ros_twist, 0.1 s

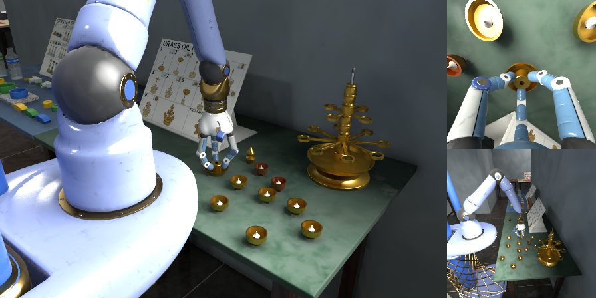R 451 98 31, 1 -1 -100, -26 96 -1, 26, tips 0 -20 147, 19 11 147, -18 11 147. Base. Camera -232 -447 500, 71 54 -44, 61 -80 0

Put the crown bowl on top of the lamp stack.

twist: {linear: {x: 0.000, y: 0.000, z: 0.000}, angular: {x: 0.00, y: 0.00, z: 0.00}}
gripper: {position: 0.008}
thumb: {thumb_x: 0.000, thumb_y: 0.042, thumb_z: -0.019}
index: {index_x: -0.047, index_y: -0.026, index_z: -0.033}
middle: {middle_x: 0.048, middle_y: -0.031, middle_z: -0.034}
cmd_vel: {linear: {x: 0.000, y: 0.000}, angular: {z: 0.00}}
